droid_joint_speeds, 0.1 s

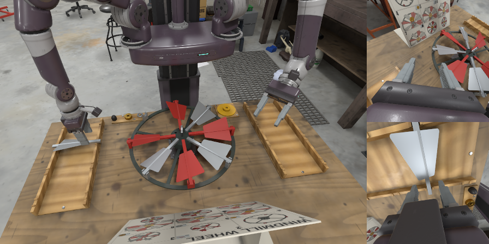R joints 44 49 21 104 -1 6 48, 308 -426 77, 0 0 -100, -100 0 0, 54. L joints 34 23 54 90 86 52 17, 439 231 197, 50 -60 -62, -77 -64 0, 62. Torso joints 879. Base. Camera 876 -111 672, -70 9 -71, 15 99 -2

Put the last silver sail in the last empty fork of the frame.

[0.00, 0.21, 0.05, -0.16, -0.03, -0.09, 0.03, 0.57, 0.00, 0.00, 0.00, 0.00, 0.00, 0.00, 0.00, 0.34, 0.000, 0.000, 0.000, 0.00]
